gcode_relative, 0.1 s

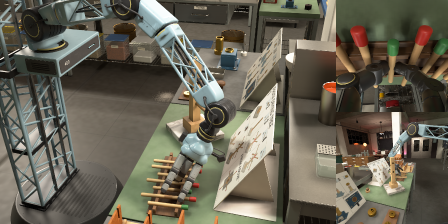R 726 -311 35, -46 -14 -88, 12 -99 10, 5, tips 0 -16 175, 30 116 164, 0 12 176, -30 117 164. Camera 1030 -1271 872, -29 81 -50, 95 32 -2

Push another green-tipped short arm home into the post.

G91 G1 X-0.4 Y2.7 Z-0.1 A0.0 B0.0 C0.0 S0.0
M100 (ring) 0.0 -2.3 1.8
